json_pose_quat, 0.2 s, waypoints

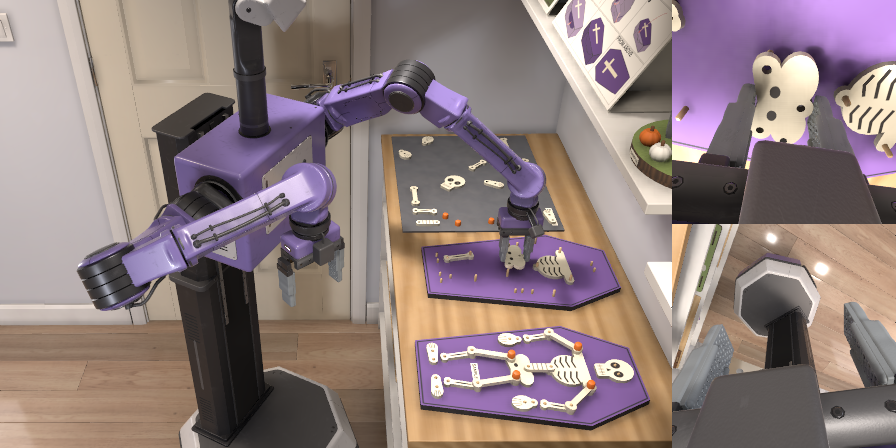R 343 -268 286, 0 0 -100, -38 -93 0, 94. L 572 277 58, 0 0 -100, 89 46 0, 45. Base. Camera 866 -1117 1146, -39 71 -59, 88 48 -1
{"right": {"position": [0.343, -0.268, 0.286], "rotation": [0.000, 0.981, -0.193, 0.001], "gripper": 0.094}, "left": {"position": [0.572, 0.277, 0.058], "rotation": [0.001, 0.517, 0.856, 0.001], "gripper": 0.045}, "base": [0.000, 0.000, 0.000]}

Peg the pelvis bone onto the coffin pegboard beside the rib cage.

{"right": {"position": [0.343, -0.267, 0.286]}, "left": {"position": [0.572, 0.275, 0.048], "rotation": [0.001, 0.522, 0.853, 0.001], "gripper": 0.036}}
